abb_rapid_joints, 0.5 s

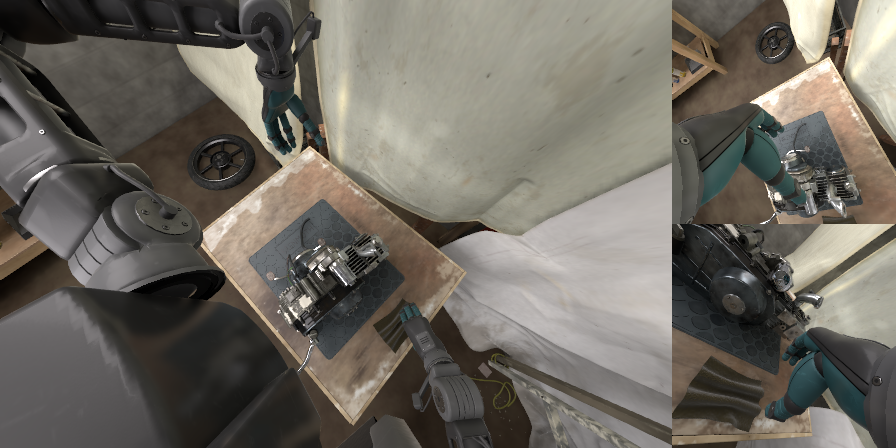R joints 19 56 -63 120 44 -34 -29, 364 -109 155, 30 3 -95, 13 99 7, 73, tips 15 3 124, 21 91 125, 4 91 125, -12 92 122. L joints 28 117 -25 130 -65 84 -43, 334 387 487, 15 -57 -80, 34 -73 59, 95, tips 15 8 124, 21 -102 125, 4 -102 126, -12 -102 122. Torso joints 310. Base. Camera 192 47 889, 21 31 -93, 83 -56 0
T_ROB_R: MoveAbsJ [18.7,56.1,-62.8,120.2,44.1,-33.8,-29.3], vmax, fine, tool0;
T_ROB_R: g_MoveTo 73.1;
T_ROB_R: Set_thumb [15.1,3.2,124.2];
T_ROB_R: Set_index [21.0,91.2,125.2];
T_ROB_R: Set_middle [4.0,91.3,125.3];
T_ROB_R: Set_ring [-12.4,92.4,121.6];
T_ROB_L: MoveAbsJ [28.4,116.8,-24.5,130.1,-64.6,83.8,-42.9], vmax, fine, tool0;
T_ROB_L: g_MoveTo 94.7;
T_ROB_L: Set_thumb [14.9,7.8,124.3];
T_ROB_L: Set_index [21.0,-102.0,125.5];
T_ROB_L: Set_middle [4.0,-101.7,125.5];
T_ROB_L: Set_ring [-12.5,-102.4,121.6];
Set_torso [310.5];
Set_base [0.0,0.0,0.0];

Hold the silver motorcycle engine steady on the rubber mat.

T_ROB_R: MoveAbsJ [17.3,52.2,-65.6,111.6,43.3,-28.1,-33.1], vmax, fine, tool0;
T_ROB_R: g_MoveTo 74.4;
T_ROB_R: Set_thumb [15.2,2.0,124.1];
T_ROB_R: Set_index [20.9,91.7,125.2];
T_ROB_R: Set_middle [4.1,91.2,125.3];
T_ROB_R: Set_ring [-12.5,92.2,121.6];
T_ROB_L: MoveAbsJ [35.8,113.9,-36.6,127.7,-50.9,75.0,-47.6], vmax, fine, tool0;
T_ROB_L: g_MoveTo 94.4;
T_ROB_L: Set_thumb [15.2,7.7,124.8];
T_ROB_L: Set_index [20.9,-102.2,125.6];
T_ROB_L: Set_middle [3.9,-102.2,125.3];
T_ROB_L: Set_ring [-12.6,-101.9,121.5];
Set_base [-0.1,0.1,0.0];
